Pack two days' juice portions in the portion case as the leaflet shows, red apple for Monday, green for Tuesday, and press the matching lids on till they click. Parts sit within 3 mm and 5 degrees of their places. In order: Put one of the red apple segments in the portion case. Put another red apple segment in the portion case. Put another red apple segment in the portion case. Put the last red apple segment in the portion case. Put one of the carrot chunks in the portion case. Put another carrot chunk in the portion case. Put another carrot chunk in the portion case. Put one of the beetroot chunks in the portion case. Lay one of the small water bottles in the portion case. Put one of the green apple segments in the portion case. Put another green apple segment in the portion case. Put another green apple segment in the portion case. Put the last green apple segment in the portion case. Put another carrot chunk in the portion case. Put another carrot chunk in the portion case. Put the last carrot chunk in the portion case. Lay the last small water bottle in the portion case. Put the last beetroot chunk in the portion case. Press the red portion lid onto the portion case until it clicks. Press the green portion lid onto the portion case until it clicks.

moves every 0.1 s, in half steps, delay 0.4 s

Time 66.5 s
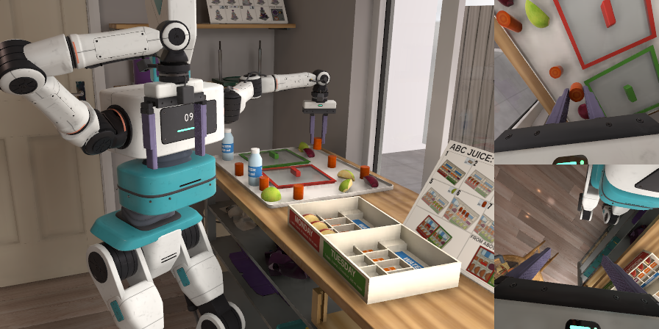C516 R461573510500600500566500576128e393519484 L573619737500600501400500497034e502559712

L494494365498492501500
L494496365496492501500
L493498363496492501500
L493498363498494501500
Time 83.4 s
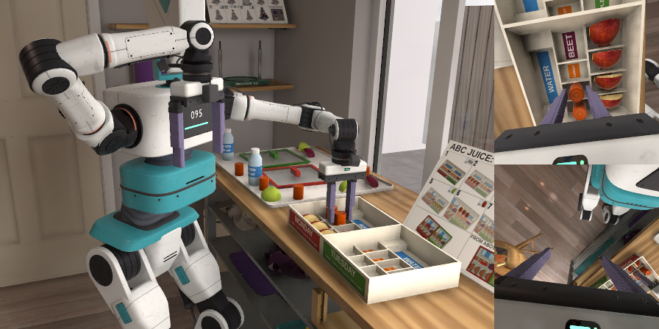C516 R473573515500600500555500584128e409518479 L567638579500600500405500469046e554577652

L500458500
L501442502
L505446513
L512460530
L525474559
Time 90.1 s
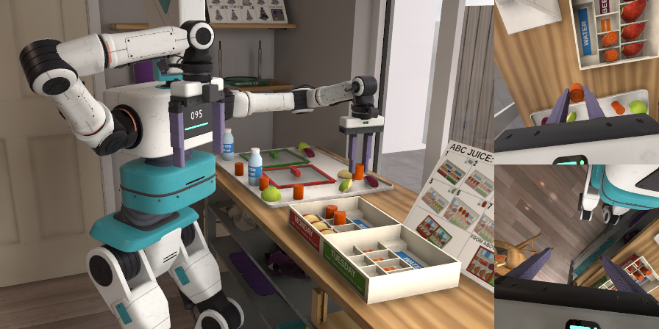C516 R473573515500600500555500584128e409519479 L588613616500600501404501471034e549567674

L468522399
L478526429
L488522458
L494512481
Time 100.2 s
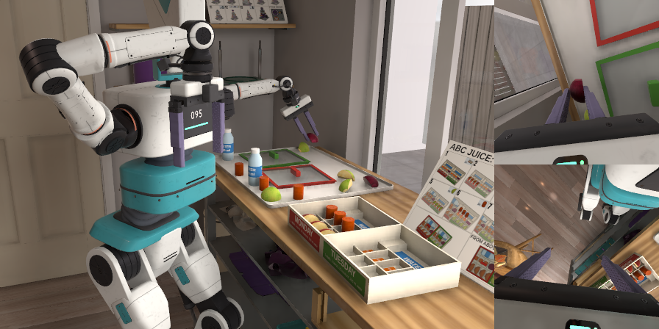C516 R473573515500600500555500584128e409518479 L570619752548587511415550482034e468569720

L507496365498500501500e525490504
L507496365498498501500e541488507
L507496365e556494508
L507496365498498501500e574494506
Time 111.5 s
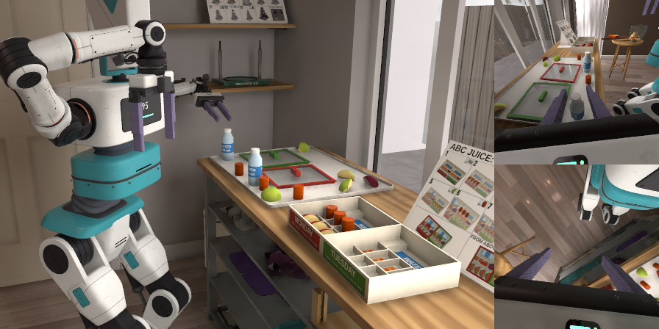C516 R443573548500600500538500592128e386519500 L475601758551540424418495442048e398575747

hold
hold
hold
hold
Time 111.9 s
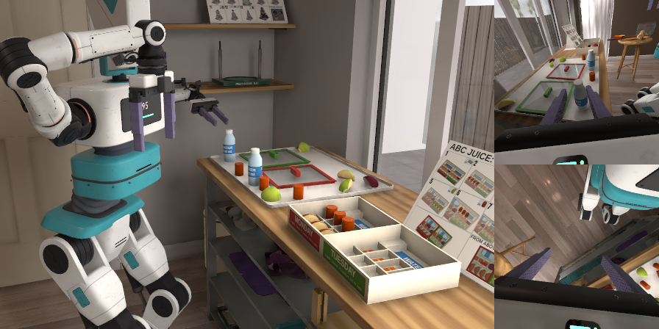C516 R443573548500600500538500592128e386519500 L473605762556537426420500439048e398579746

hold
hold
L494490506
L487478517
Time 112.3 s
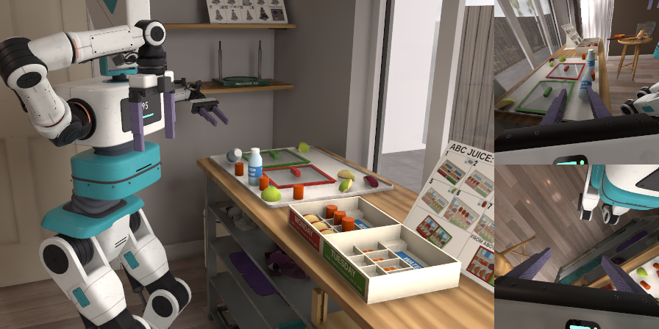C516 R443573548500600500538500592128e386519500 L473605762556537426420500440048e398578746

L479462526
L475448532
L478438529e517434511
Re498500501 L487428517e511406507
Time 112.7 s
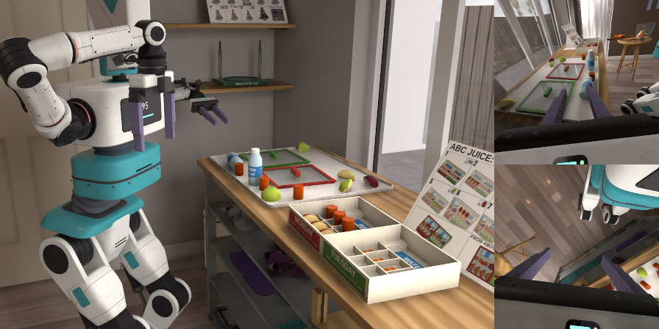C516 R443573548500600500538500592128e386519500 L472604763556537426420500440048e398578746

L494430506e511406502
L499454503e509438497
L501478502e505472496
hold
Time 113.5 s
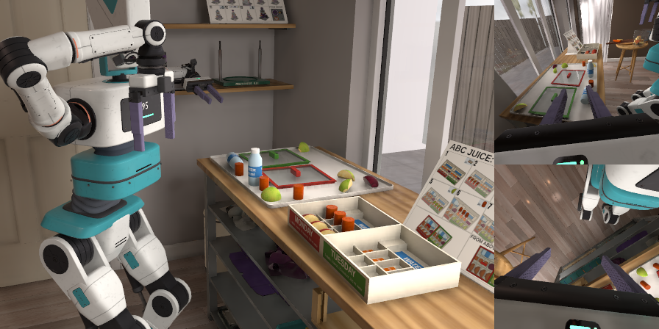C516 R443573548500600500538500592128e386518500 L467583770556538426420500439048e403554749

L507498483500504500500
L518498460500508500500
L531502437500512500500
L543508409500518500500
L552512391502524499500
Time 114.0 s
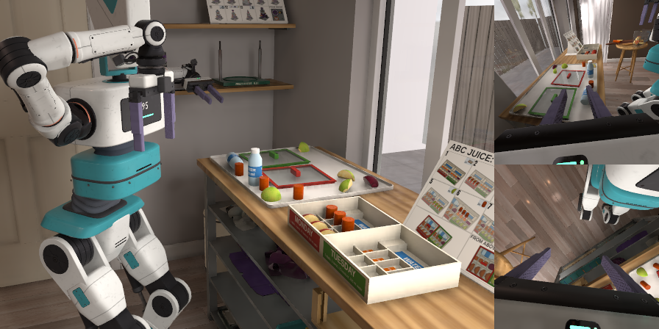C516 R443573548500600500538500592128e386519500 L467583768556537426420500440048e403554749

L555516384500524500500
L555520384500524500500e514494504
L555524384499524498500e529498509
L557528381499524498500
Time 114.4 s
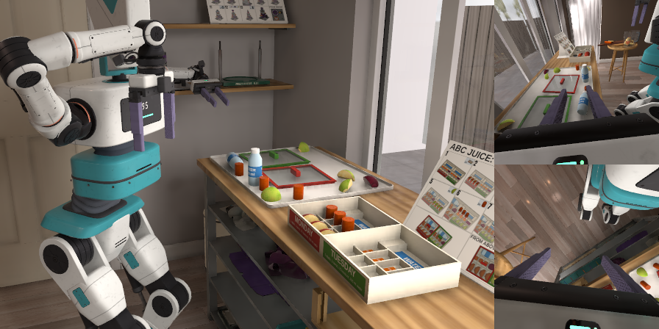C516 R443573548500600500538500592128e386518500 L475584752546538420414500450048e398552747

L557530381500524500500
L557532383500526500500
L558534385500524500500
L557538388500524500500
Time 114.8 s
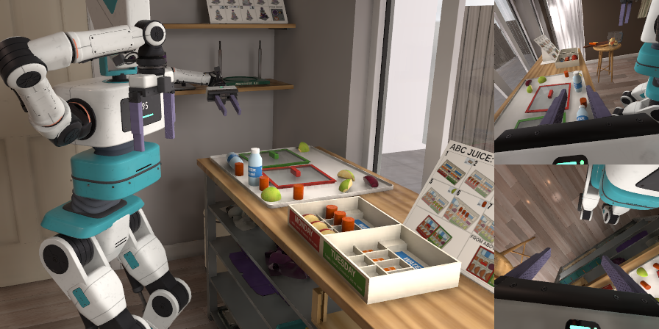C516 R443573548500600500538500592128e386519500 L487588726531537413406500467048e401551748

L550536398499520498500
L541534416499516498500
L525528445500510500500
L516524471500506500500
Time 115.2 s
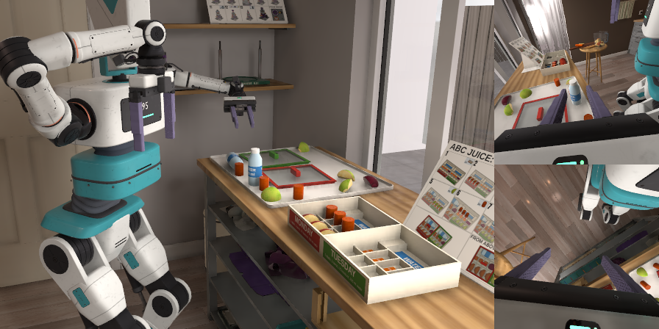C516 R443573548500600500538500592128e386519500 L498595703515538409401500484048e416554751

L507518489
L501512497
L501506502
L501504502
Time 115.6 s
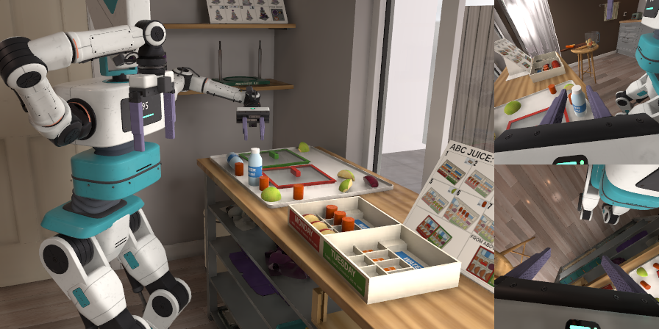C516 R443573548500600500538500592128e386519500 L507603684502537407400500498048e432558751

hold
hold
hold
L497502497502492499500
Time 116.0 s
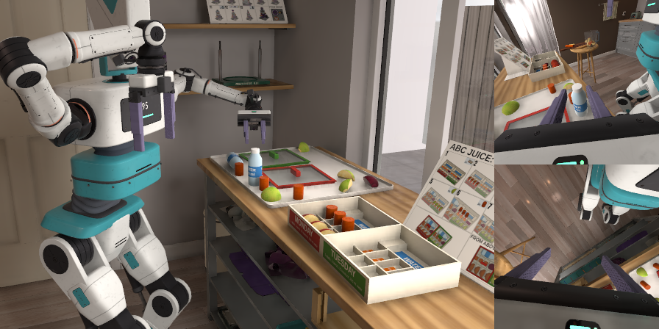C516 R443573548500600500538500592128e386519500 L507605683502537407400500498048e434558751

L495504491503484501500
L494506487501482502500
L497510480500484500500
L503516465
L507520451
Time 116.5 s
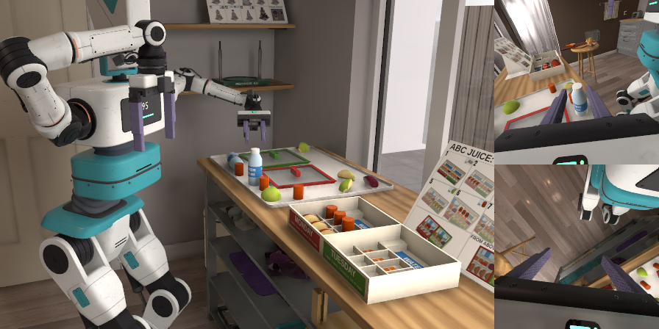C516 R443573548500600500538500592128e386519500 L507606683504538407400501496048e433558751

L508520451
L507516459
L504510473
L501506485
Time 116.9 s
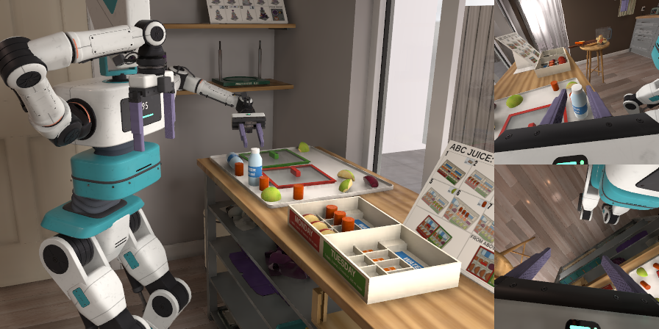C516 R443573548500600500538500592128e386519500 L506607679514538409401500485048e428556751

hold
hold
hold
L500500500500500500460
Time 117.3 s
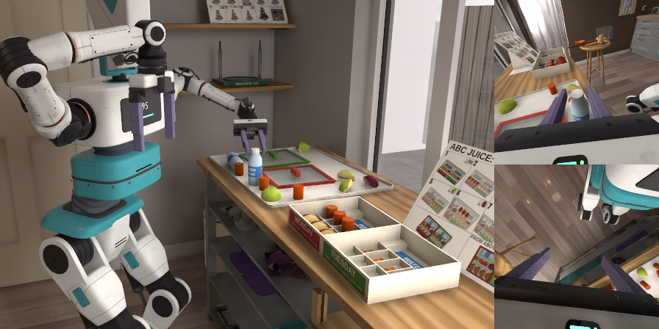C516 R443573548500600500538500592128e386519500 L508611669514538409401500485048e432557751

L500500500500500500460
L500500500500500500460
L500500500500500500460
hold
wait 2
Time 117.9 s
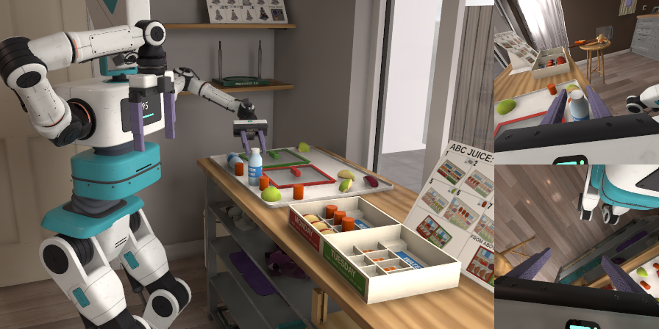C516 R443573548500600500538500592128e386519500 L508612668514538409401500485041e433558751

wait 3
L500494500
L500484500
L500458500
L500438500
L500428500
L500432500
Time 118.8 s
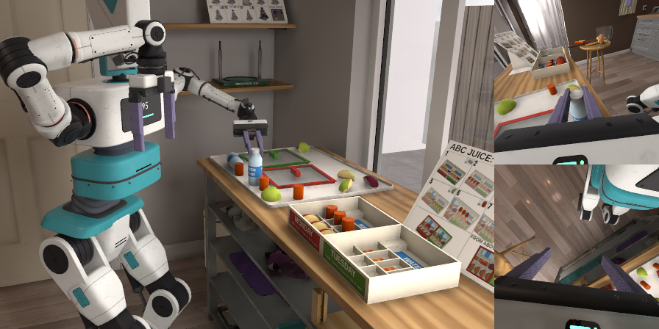C516 R443573548500600500538500592128e386519500 L508612668514538409401500485030e433557751

L500452500
L500474500
hold
hold
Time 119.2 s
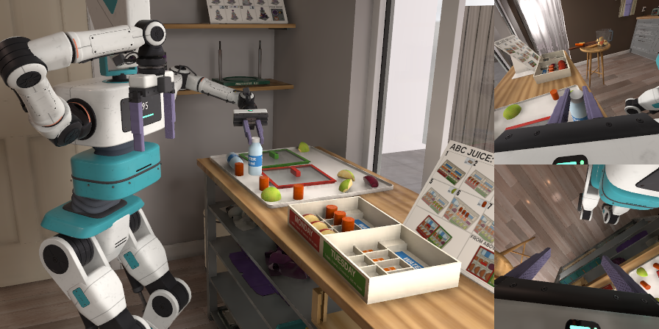C516 R443573548500600500538500592128e386519500 L508600668514539409401500485030e429555751

hold
L499498498
B501500499
B504500493
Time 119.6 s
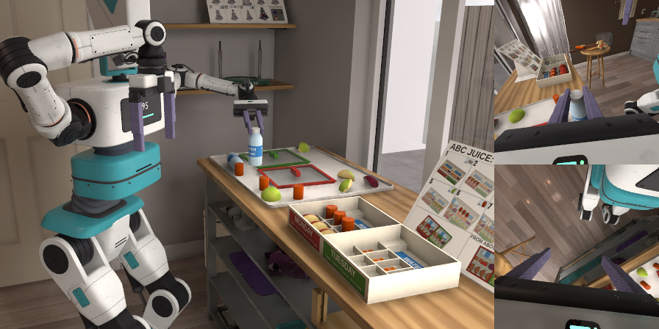C516 R443573548500600500538500592128e386519500 L508593668514538409401500485030e428555751

B509500483
B515500470
L503500497 B521499458
R499500498 B527498448
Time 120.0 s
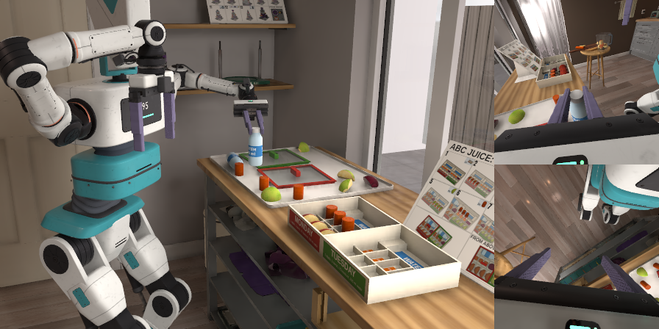C516 R443573547500600500539500592128e386519500 L508593667514538409401500485030e428555751

L501500497 B531498440
B534498433
B536498428
B537498426
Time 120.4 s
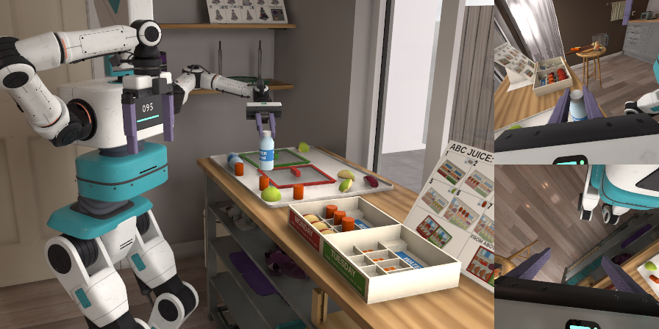C516 R441573539500600500548500588128e381519498 L519593651504538408400500496030e445555745

R499502498 B537497426
B536497428
B534498432
B531498438
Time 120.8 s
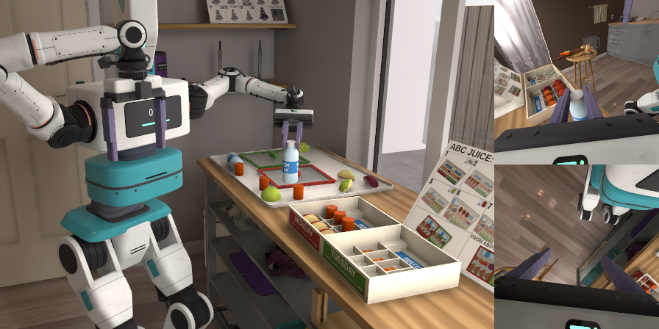C516 R436573522500600500566500576128e368519495 L536593615484538409401500517030e482555724

B527499447
B522499456
B517499467
R501498502 B511500479
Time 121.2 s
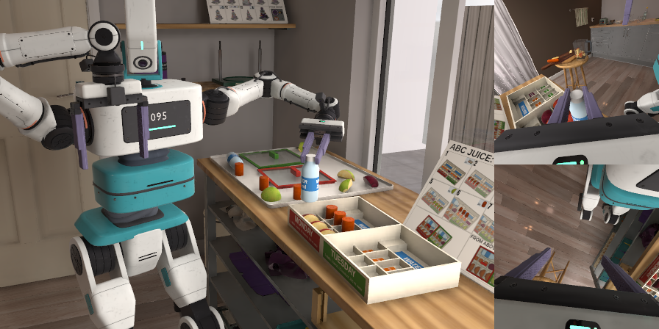C516 R426573507500600500580500559128e354519495 L545593576465538415408500538030e516555693

B504500491
L502498506498498501500
hold
hold
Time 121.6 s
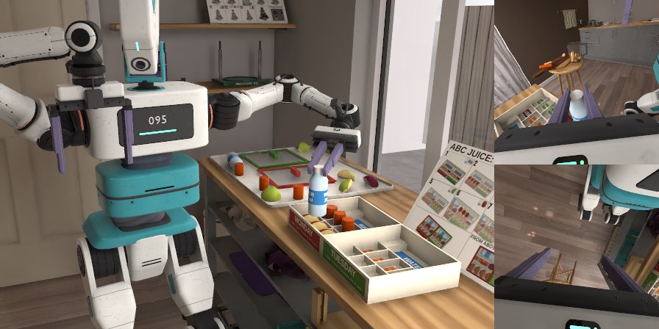C516 R420573499500600500587500549128e346519497 L545593552454538420413500549030e533555669

L499500498
hold
hold
hold
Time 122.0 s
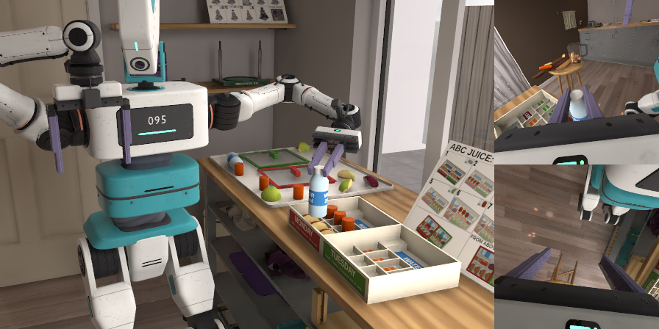C516 R419573499500600500588500548128e345519497 L545593552454538419413500549030e534555667

L505496496500498500500
L511492488502496499500
L529492469507492496500
L549494452511486494500
L570498438514478491500
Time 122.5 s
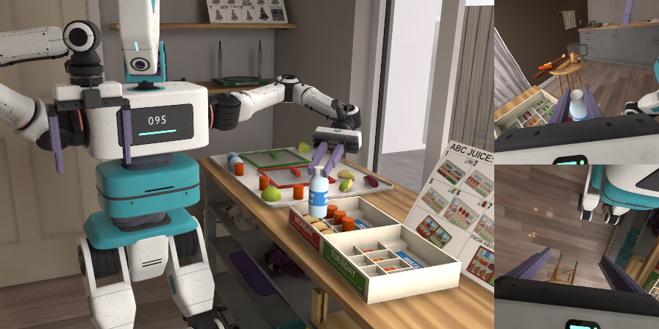C516 R419573498500600500588500548128e345519497 L545593551454538419413500549030e534555667

L585500433518470490500
L596502440524466490500
L600502457528460490500
L596504490533454491500
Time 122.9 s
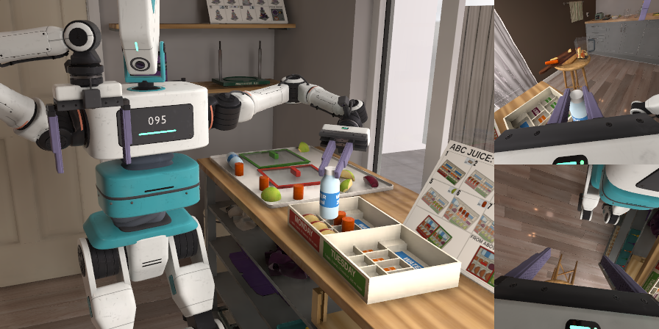C516 R419573498500600500588500548128e345519497 L554592543462545419409500542030e539555663

L589504526535452492500
L573504564535452497500
L549506593534456499500e486490522
L527506611530462500500e471478539
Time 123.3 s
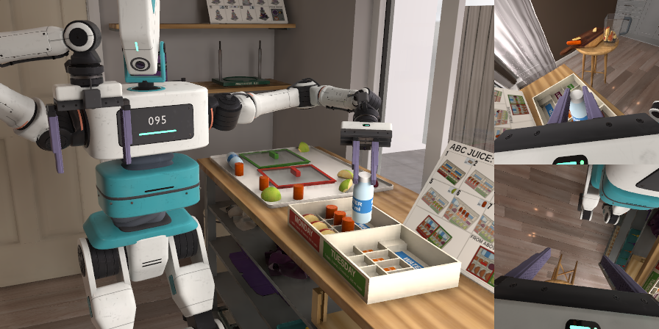C516 R419573498500600500588500548128e345519497 L574593532488563423401501517030e548557652

L512508614525468504500e461466547
L501514601521474506500
L496516582516482505500
L496516550510490503500
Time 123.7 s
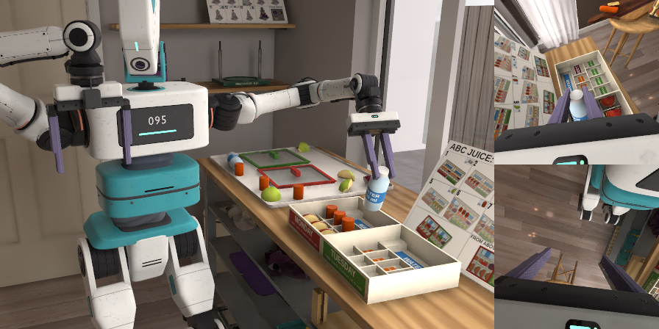C516 R419573498500600500588500548128e345519497 L588594547513581442402504483030e548557651

L498514524505496502500
L499510509
L499504503502500499500
L498500501
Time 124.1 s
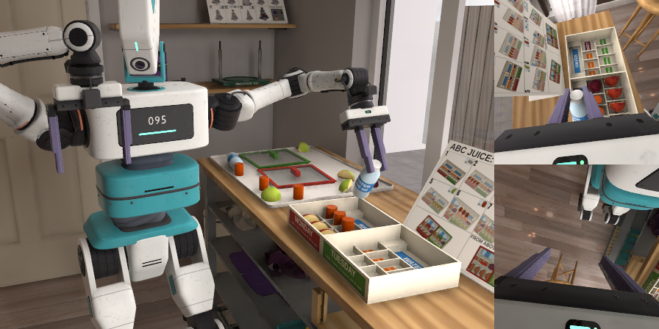C516 R419573499500600500588500548128e345519497 L589596566520588456406504467030e540550661

hold
hold
hold
hold
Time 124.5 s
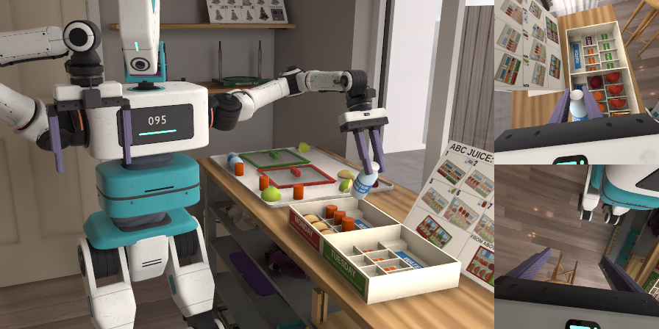C516 R419573498500600500588500548128e345519497 L589599569520589458406505465030e538549662

hold
L499500503
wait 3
L501512497510498503500
L502530495517498507500
L503556490522500509500
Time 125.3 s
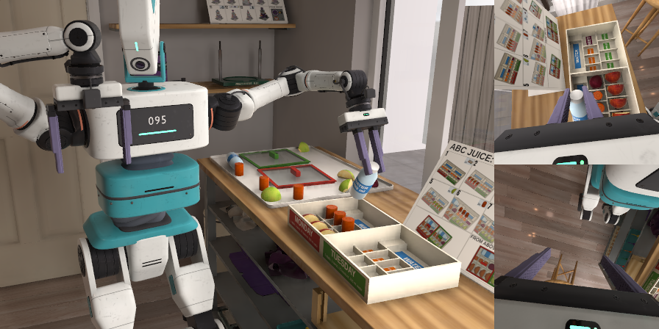C516 R419573498500600500588500548128e345519497 L588599570520589458406505465030e538548663

L504576488528500507500
L505584484533498510500
L507584483536498511500
L505576484538500512500
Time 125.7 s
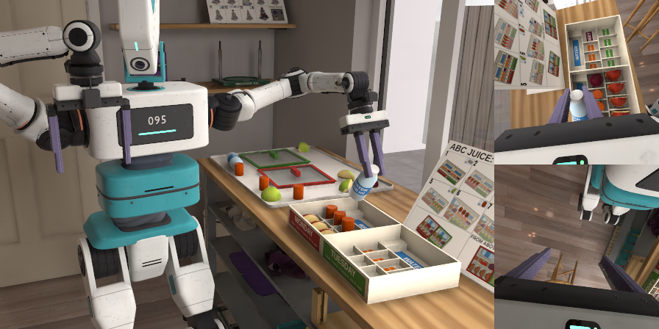C516 R419573499500600500588500548128e345519497 L589602569518592464406505465030e541550659

L506562485540500512500
L502550489540500512500e524564390
L501546491537500510500e513540402
L503538490532500508500e506526413
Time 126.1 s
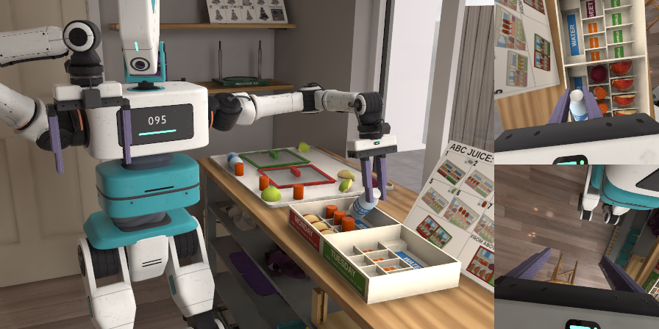C516 R419573498500600500588500548128e345519497 L590620566510599487406505466030e553563643

L504534492528500507500e502514425
L502526495522500507500e501500441
L501520496516500505500e501494453
L501514497511500502500e500496468
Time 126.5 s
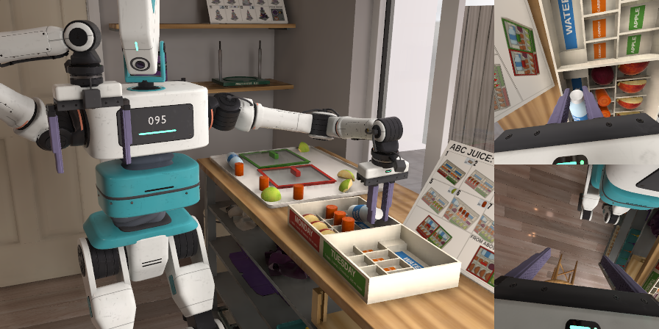C516 R419573498500600500588500548128e345519497 L591632563501599517405506468030e559578619

L502508499507500502500e499496484
L500504500e501492496
Le502494499
hold
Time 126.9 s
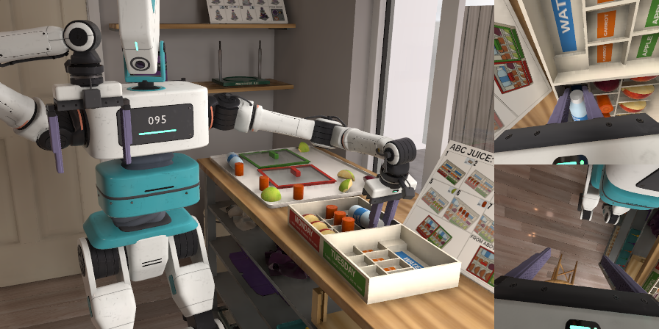C516 R419573498500600500588500548128e345519497 L591639562495594535405507469030e559579604

hold
L502500499
L501500497498502501500
hold
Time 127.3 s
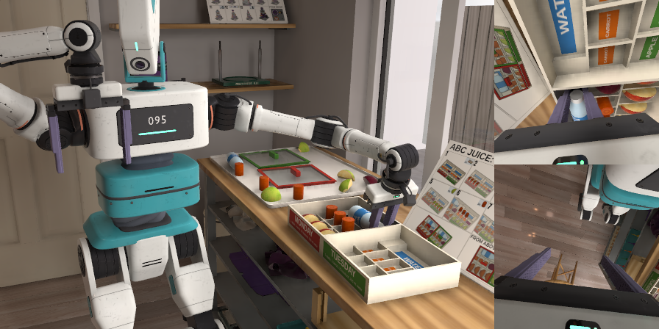C516 R419573498500600500588500548128e345519497 L591640561495592538405507470030e559578602

hold
hold
L502500499500500500510
L502500499500500500505
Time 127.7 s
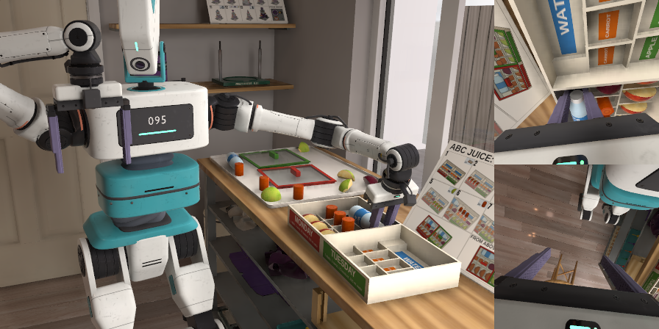C516 R419573498500600500588500548128e345519497 L591640561494592538405507470030e559578602

hold
hold
hold
hold
hold
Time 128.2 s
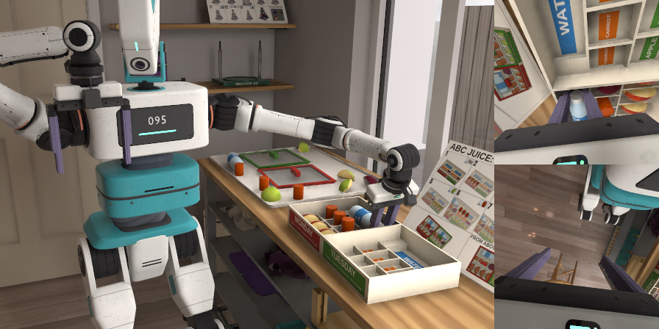C516 R419573498500600500588500548128e345519497 L591640561494592538405506470033e559578602

hold
hold
hold
L499494498
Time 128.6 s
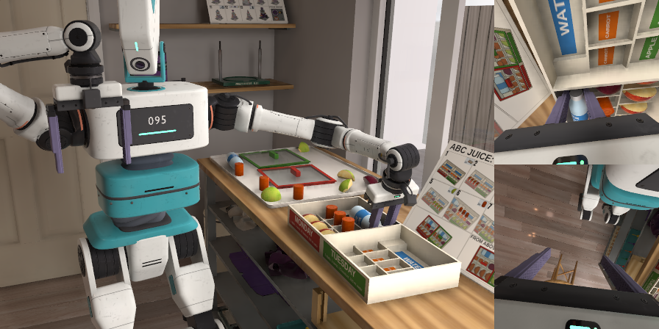C516 R419573498500600500588500548128e345519497 L591640561495593538405507470035e559578602

L500484494e501484497
L501466485e502470489
L504448482e502460482
L502440482e501454485
L501444489e500458494
L501460496500500500500e501472496
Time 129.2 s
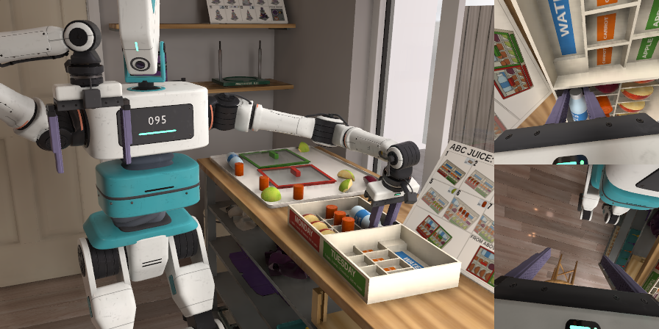C516 R419573499500600500588500548128e345519497 L591639560495593537405506470035e559576601

L502480499e500482500
L500492500e499494503
L500498500
hold
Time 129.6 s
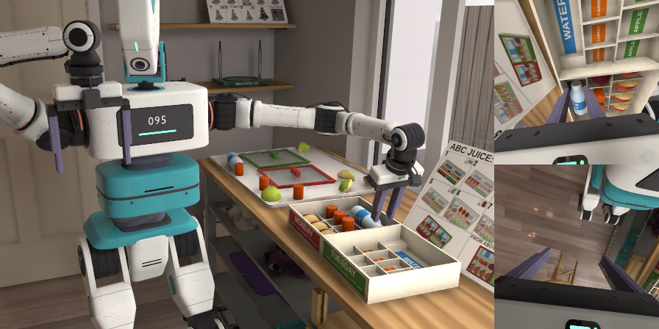C516 R419573498500600500588500548128e345519497 L592625557495593537405507470035e560567598

hold
L503494508499498498540
L505486520497496499540e504488524
Re500496500 L512484547495490498540e505482553
L518486576492484496540
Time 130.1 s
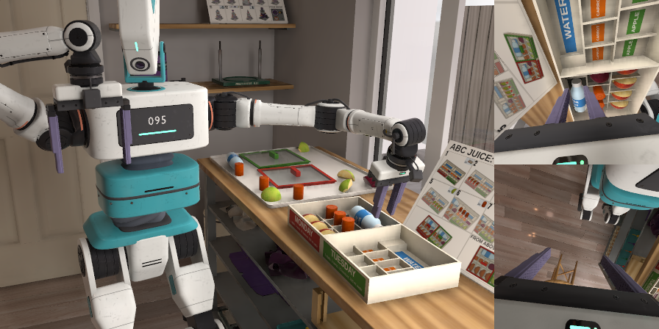C516 R419573498500600500588500548128e345519497 L592624557495593537405507470035e560565598

L519488605490478495540
L519488624487472494500
L514490635487470494500
L510494634487472494500
